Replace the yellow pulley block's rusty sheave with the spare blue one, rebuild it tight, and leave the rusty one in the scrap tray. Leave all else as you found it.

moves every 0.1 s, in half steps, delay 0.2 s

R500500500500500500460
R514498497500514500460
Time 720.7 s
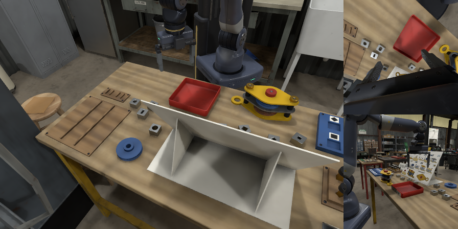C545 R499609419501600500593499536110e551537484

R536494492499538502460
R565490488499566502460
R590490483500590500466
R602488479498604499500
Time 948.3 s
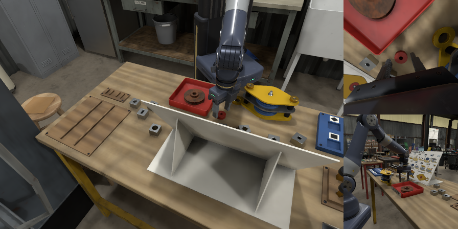C545 R539650395500600500581500558053e557543463

R499502502
hold
hold
R502500501500500500460
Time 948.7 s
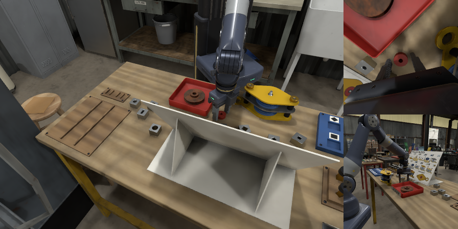C545 R539652396500600500581500558053e557544462

R502500501500500500460
R500498500500500500460
R499498502500500500460
R499500502500500500462
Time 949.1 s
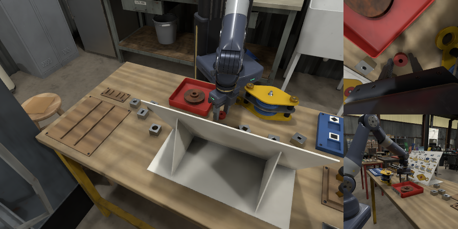C545 R540652396500600500581500558040e557544462

hold
R500494500
R500470500
R500446500
R501438503
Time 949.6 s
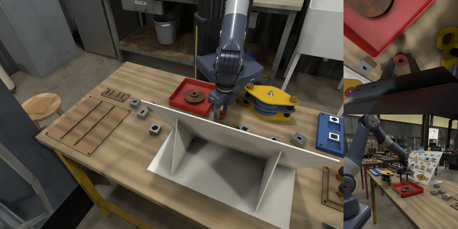C545 R539652395500600500581500558037e557543463

R501446503
R499466502
R500488500
hold
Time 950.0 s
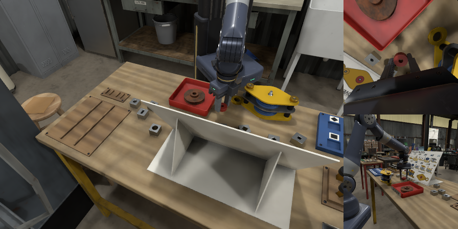C545 R539640396500600499581500558037e559541468

hold
R512486503500482500500
R527470503500458500500
R546450506500428500500
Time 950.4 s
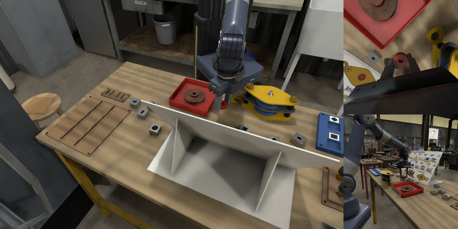C545 R540639396500600500581500558037e559541468

R558436509502406501500
R566430509502398501500
R566428509500396500500
R566430509500394500500
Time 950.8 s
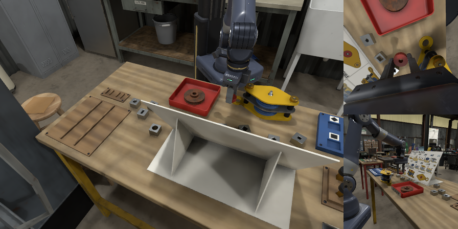C545 R548630397500600500544500590037e563538474

R566432509500396500500
R568432509502396501500
R570434510503396499500
R573448509501398498500
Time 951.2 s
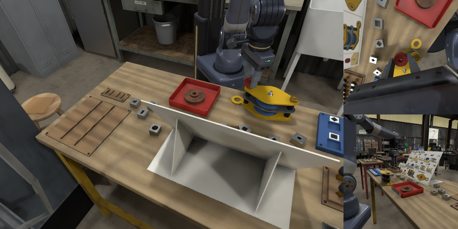C545 R565613399500600500459500591037e568535482

R573466509500402500500
R558502507500412500500
R537534505500426500500
R518544502501448498500
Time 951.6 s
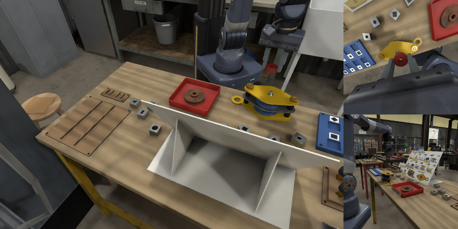C545 R579604400500600500411500546037e571535484

R504532501500474500500
R499518502
R499506502500498500500
hold
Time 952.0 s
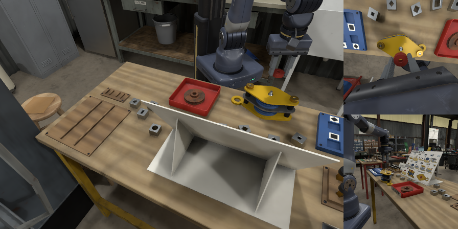C545 R584611401500600500400500507037e572535483

hold
hold
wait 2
R499518502
R499540502
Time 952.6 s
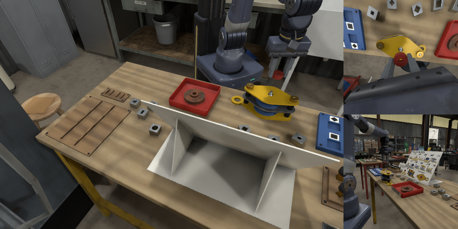C545 R584612401500600500400500507037e572535483

R499558502
R499566502
R500554500
R500538500
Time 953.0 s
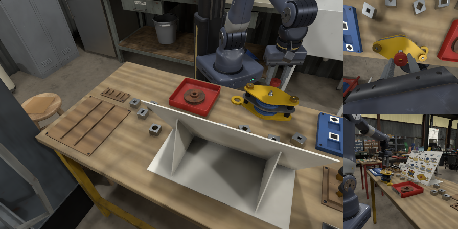C545 R584622401500600500400500507037e572536481

R499522502
R499516502
R499508502
hold
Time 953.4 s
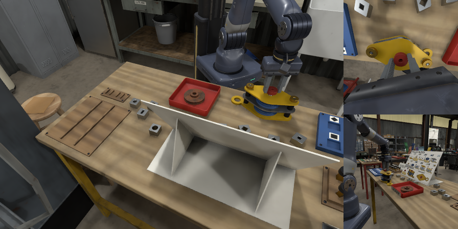C545 R584630401500600500400500507037e573537478

hold
R500502500500550500500
R500502500498600499500
R500502500498618499500
R500502500498620499500
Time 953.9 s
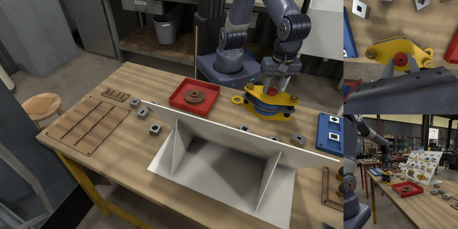C545 R584630401500600500402500521037e573537477

R500502500499622497500
R500502500499624497500
R500502500498620499500
R500502500497620498500
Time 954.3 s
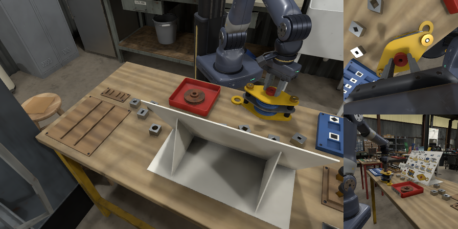C545 R584630401499600500455499589037e573537477

R500502500497620498500
R500502500498622499500
R500502500498622499500
R500502500498620499500
